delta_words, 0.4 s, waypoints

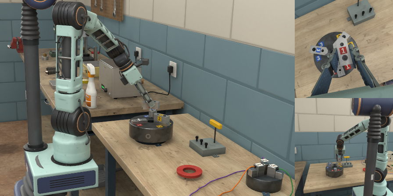R 22 496 1728, 53 84 14, 24 0 -97, 30. Base. Camera 690, 1 27 96, 100 -3 0

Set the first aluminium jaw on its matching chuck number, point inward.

R left 41 down 41 away 30 ccw 7 tipright 2 close 29
